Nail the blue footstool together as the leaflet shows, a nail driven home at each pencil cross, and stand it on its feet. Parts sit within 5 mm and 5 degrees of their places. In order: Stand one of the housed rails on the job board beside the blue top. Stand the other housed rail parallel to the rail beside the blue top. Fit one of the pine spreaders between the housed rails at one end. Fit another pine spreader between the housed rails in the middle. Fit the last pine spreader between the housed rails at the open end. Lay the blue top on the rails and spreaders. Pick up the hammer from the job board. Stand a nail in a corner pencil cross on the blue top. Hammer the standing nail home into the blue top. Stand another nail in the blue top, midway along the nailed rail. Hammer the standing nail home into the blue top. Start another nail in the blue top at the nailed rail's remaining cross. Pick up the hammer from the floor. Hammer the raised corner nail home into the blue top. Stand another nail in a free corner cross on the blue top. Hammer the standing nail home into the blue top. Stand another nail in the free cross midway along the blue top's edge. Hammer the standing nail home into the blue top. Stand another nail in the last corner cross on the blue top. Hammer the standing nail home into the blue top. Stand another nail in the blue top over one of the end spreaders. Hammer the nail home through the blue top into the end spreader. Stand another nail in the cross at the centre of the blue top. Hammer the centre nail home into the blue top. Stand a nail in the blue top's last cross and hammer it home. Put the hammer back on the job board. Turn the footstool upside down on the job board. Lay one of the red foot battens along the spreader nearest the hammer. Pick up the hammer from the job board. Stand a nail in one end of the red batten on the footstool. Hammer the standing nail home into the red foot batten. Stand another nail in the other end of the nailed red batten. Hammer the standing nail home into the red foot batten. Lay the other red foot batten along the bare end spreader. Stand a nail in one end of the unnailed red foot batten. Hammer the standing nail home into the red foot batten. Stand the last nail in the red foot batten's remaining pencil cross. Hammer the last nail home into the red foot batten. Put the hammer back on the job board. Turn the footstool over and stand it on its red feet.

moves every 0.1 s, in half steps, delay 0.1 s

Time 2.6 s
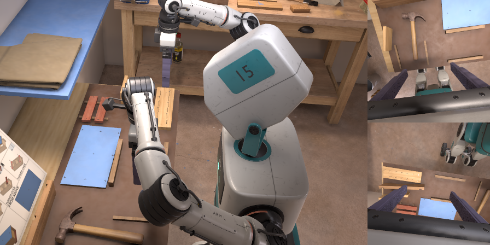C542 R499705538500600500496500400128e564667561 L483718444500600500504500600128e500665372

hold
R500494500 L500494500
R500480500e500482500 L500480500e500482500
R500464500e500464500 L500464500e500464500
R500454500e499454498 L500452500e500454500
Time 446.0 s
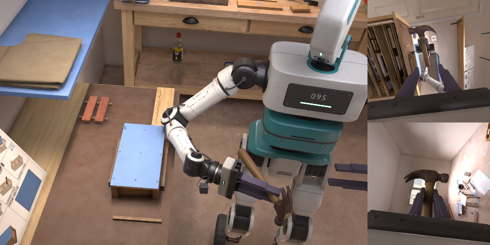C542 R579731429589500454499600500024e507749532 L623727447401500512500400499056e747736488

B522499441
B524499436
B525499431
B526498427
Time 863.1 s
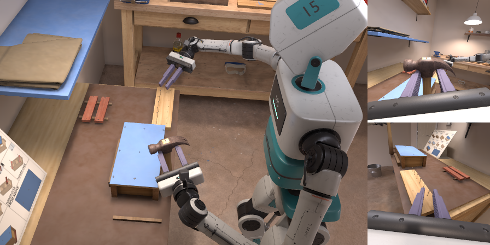C542 R495770609449535421416500554024e589725622 L500723472471500596592473528041e585752383

hold
hold
L497500499502498493500
L484510501513500456500
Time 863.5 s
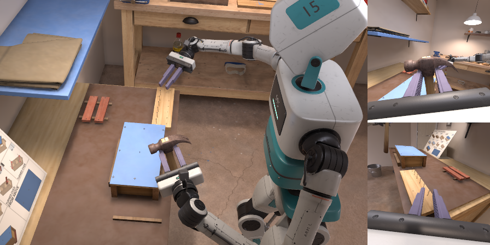C542 R495770609449535421416500554024e589725622 L500723472471500596592472528032e585752383

L469520501527500414500
L456526501534500395500
L450532501533500393500
L434544502533500393500
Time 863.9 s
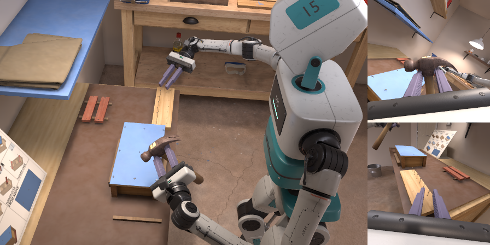C542 R495770609449535421416500554024e589725622 L492728472471499596555418516032e579749384

L422552504529500400500e444486522
L447534504518500438500
L482508502
L502496499499498498500
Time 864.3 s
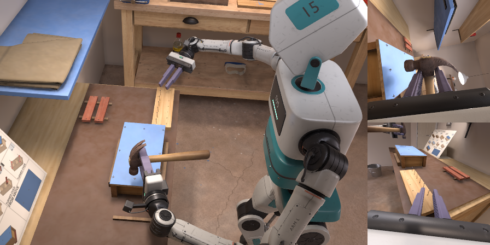C542 R495770609449535421416500554024e589725622 L479737473471500596500400500032e571748387

hold
hold
hold
hold
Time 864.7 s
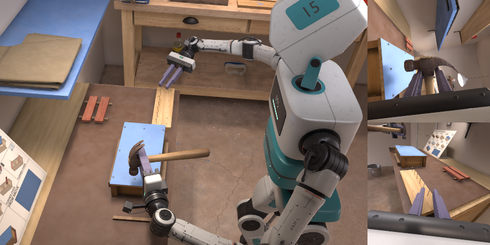C542 R495770609449535421416500554024e589725622 L480737473471500596500400500032e571747387

L501458504526502521500
L503424503545502536500
L503444503534500527500
L499500504509500503500
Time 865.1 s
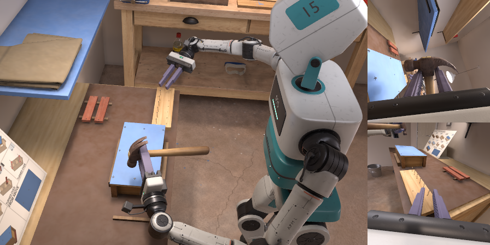C542 R495770609449535421416500554024e589725622 L480727473474475593517404479032e571755396

L488642516480500456500
L482732523465500429500e505492488
L499550504496500487500e505498494
L514358483517498547500
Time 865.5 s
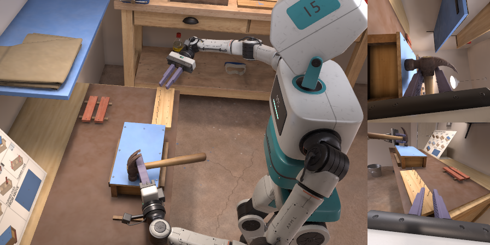C542 R495769609449535421416500554024e589725622 L479748476470491595496401490033e572754395

L512330479526500550500
L508436493507500517500
L492634515483500459500e510498491
L480730523467500431500e503494491
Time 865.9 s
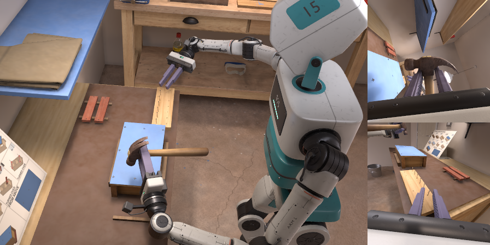C542 R495770609449535421416500554024e589725622 L479740475471485594504401485032e572754395

L497548503494500487500e502500499
L513356481520498548500e501504504
L512330479526500550500
L508436493507500517500
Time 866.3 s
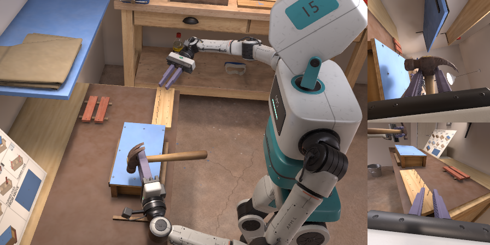C542 R495770609450535421416500554024e589725622 L480728473473475593516404479031e571755396

L492632515481500460500
L480730523467500431500e504496492
L497548503494500487500e503498495
L513356481517498547500e500500500
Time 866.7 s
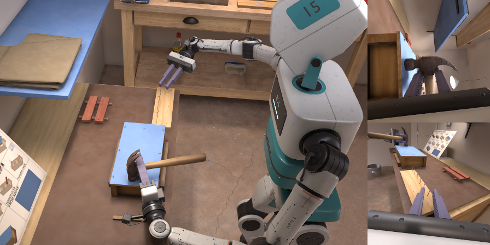C542 R495769609449535421416500554024e589725622 L479748476470492595496401490031e572754395

L512328479526500550500
L508436493507500517500
L492632515483500461500
L482730523467500431500e503498495
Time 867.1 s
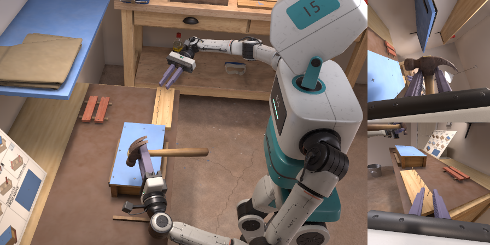C542 R495770609449535421416500554024e589725622 L479740475471485594504401486031e572755395

L497548503494500487500e503498495
L513356481518498549500
L512328479528500550500
L508436493507500517500
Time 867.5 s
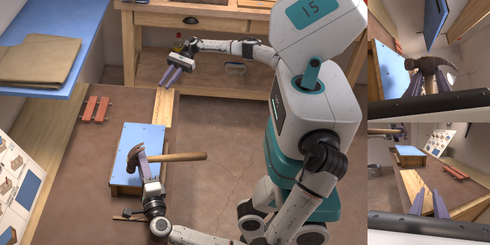C542 R495770609449535421416500554024e589725622 L480728473473476593515403480031e571755396

L492632515482500462500e507498489
L480730523467500431500e501494491
L497548503496500487500e503500497
L513362481514498544500e501498496
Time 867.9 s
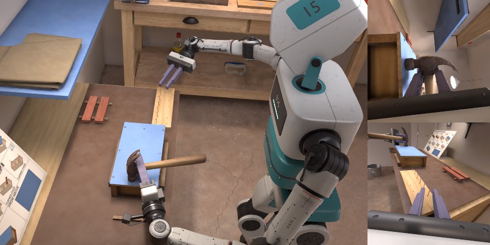C542 R495769609449535421416500554024e589725622 L479748476470492595495401490031e572754395

L510368478501500531500e497478471
L509480489470500491500e492448442
L503538495472498479500
L497516497
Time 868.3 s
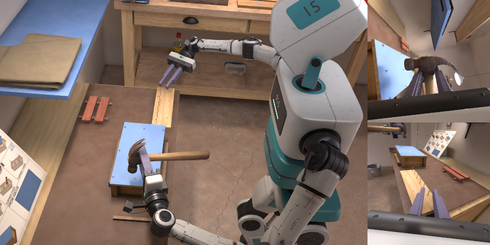C542 R495770609449535421416500554024e589725622 L480737473470499595501400499031e572748387

hold
hold
L502496499
hold
L503476503516502510500
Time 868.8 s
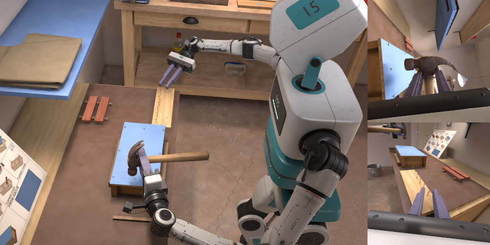C542 R495770609449535421416500554024e589725622 L480737473470500595500400500031e571747387

L506438506539504525500
L506434505545502528500
L503464501524500516500
L495570510496500480500
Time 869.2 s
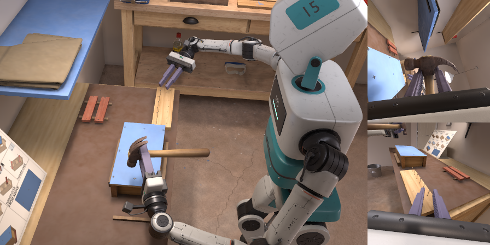C542 R495770609449535421416500554024e589725622 L481727473474473593515404476031e572755397

L483716524468500432500e507496487
L488664516476500451500e505496488
L507408489513500529500e498500501
L512338479523498552500e495502506
